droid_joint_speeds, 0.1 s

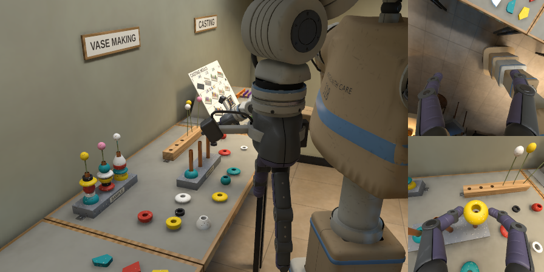R joints -21 13 18 124 12 -56 108, 361 -523 150, 67 -47 -57, -58 -82 -1, 45, tips 0 -31 146, 0 30 146. L joints -16 147 18 119 -51 41 -118, 323 368 371, 0 0 -100, 0 -100 0, 126, tips 0 75 146, 0 -74 147. Torso joints 613. Base. Camera 418 744 640, -3 -93 -38, -100 3 -1

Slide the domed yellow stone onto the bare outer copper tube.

[-0.03, -0.01, -0.09, -0.15, 0.10, 0.19, -0.03, 0.76, 0.000, 0.000, 0.000, 0.000, 0.000, 0.000, 0.00, 0.00, 0.00, 0.00, 0.00, 0.00, 0.00, 0.00, 0.000, 0.000, 0.000, 0.000, 0.000, 0.000, 0.001, 0.000, 0.000, 0.00]
